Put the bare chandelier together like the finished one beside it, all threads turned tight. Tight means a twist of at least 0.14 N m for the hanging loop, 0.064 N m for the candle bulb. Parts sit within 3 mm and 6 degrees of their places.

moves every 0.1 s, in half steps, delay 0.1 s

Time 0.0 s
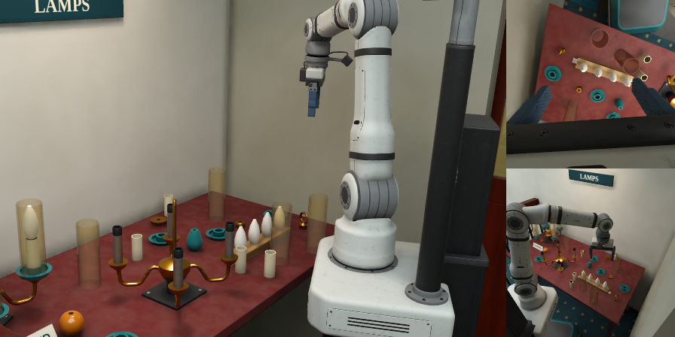C518 R551600697500600500481500402110e571525607

hold
R489494489501500503500
R470486471502500507500
R450480448501498509500
R435480429503498510500
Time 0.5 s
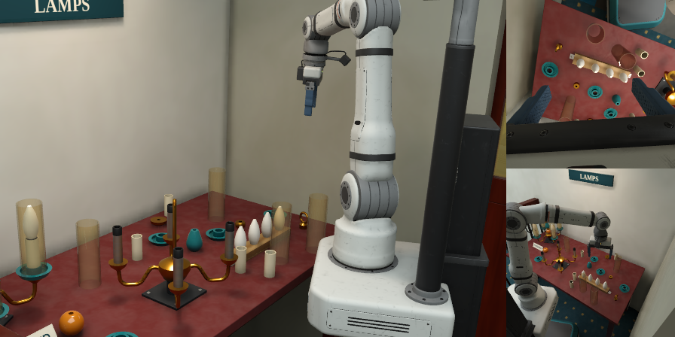C518 R545598691496600501482500402110e571524602

R424484419502498512500
R423486416502498512500
R421490417500498511500
R421492417500498511500
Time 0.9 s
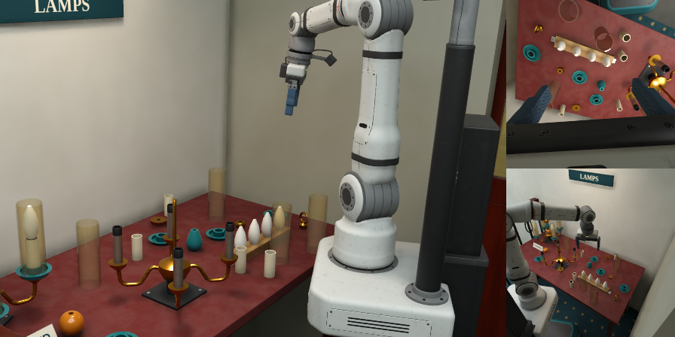C518 R531595676489599503483501401110e574524591

R421492417502500512500
R421492417502500512500
R421494417500498511500
R421494417500498511500
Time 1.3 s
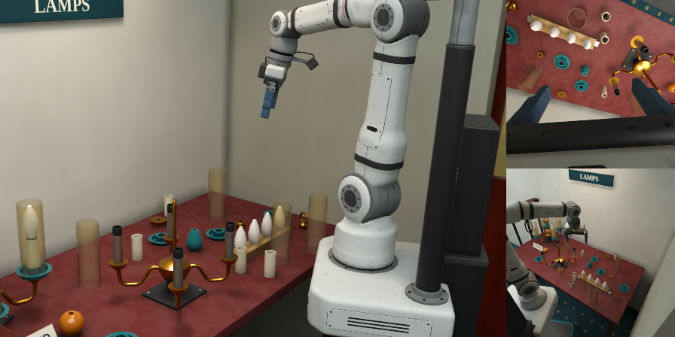C518 R512594655481598504484501401110e581524582

R419494417500498511500
R420496415500498511500
R421498417499498513500
R421498417501498513500
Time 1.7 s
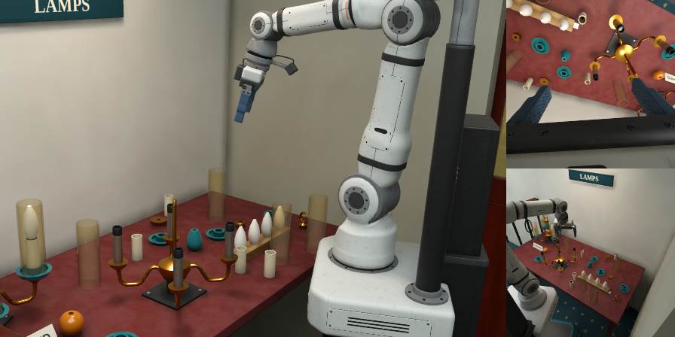C518 R497593640475597505485501401110e585525581

R419500417502498512500
R419502417500498511500
R419502417500498511500
R419502417500498511500
